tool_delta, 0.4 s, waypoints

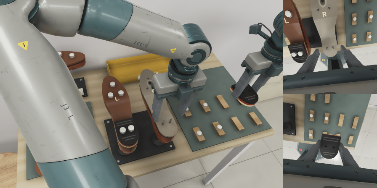R 388 525 449, 0 100 0, 95 0 31, 63. L 123 533 355, 0 100 -1, 95 0 31, 77. Base. Camera 736, 6 78 62, 100 -7 0

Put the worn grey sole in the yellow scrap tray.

R500500500500500500490 L500500545500500500500 B500500500
